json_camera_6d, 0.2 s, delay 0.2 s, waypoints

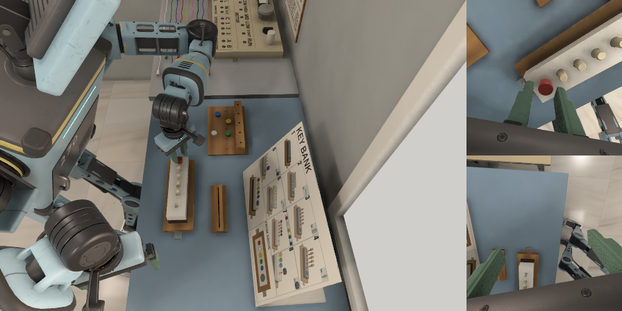R -206 223 586, -2 57 82, -94 26 -20, 110. L -167 0 968, -3 57 82, -68 59 -43, 28. Base. Camera 920, 2 -56 -83
{"right": {"position": [-0.206, 0.223, 0.586], "rotation": [0.330, 0.782, -0.529, -0.944, 0.260, -0.204], "gripper": 0.110}, "left": {"position": [-0.167, 0.000, 0.968], "rotation": [0.735, 0.569, -0.369, -0.678, 0.594, -0.434], "gripper": 0.028}, "base": [0.000, 0.000, 0.000]}

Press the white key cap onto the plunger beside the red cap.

{"right": {"position": [-0.207, 0.223, 0.586], "rotation": [0.337, 0.780, -0.528, -0.941, 0.264, -0.210], "gripper": 0.110}, "left": {"position": [-0.159, -0.021, 0.970], "rotation": [0.736, 0.564, -0.373, -0.676, 0.594, -0.437], "gripper": 0.028}, "base": [0.000, 0.000, 0.000]}
